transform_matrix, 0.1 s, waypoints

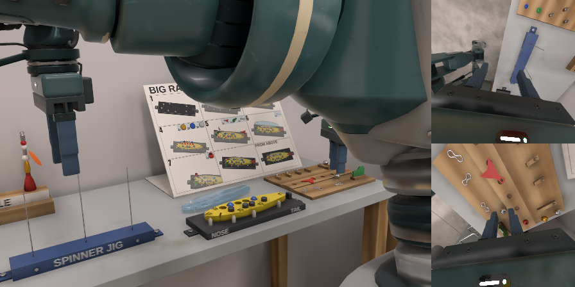R 422 -361 42, 0 1 -100, 94 -34 0, 23. L 323 316 201, 0 0 -100, 100 0 0, 63. Base. Camera -233 405 341, 83 -50 -23, -52 -85 -3
right matrix: 0.343 0.939 0.001 0.422 0.939 -0.343 0.006 -0.361 0.006 -0.001 -1.000 0.042; gripper: 0.023
left matrix: -0.004 1.000 0.001 0.323 1.000 0.004 0.001 0.316 0.001 0.001 -1.000 0.201; gripper: 0.063
base: 0.000 0.000 0.000

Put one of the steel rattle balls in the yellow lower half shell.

right matrix: 0.344 0.939 0.001 0.422 0.939 -0.344 0.006 -0.361 0.006 -0.002 -1.000 0.031
left matrix: -0.009 1.000 -0.004 0.324 1.000 0.009 -0.002 0.315 -0.002 -0.004 -1.000 0.201
